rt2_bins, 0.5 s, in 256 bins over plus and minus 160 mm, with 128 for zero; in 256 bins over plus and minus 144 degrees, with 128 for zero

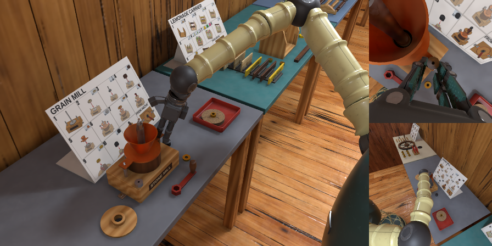R 753 -193 144, 31 4 -95, 15 -99 0, 25. Base. Camera 397 615 903, 25 -73 -63, -94 -33 0

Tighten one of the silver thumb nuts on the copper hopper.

0 127 128 128 128 128 128 163 128 128 128
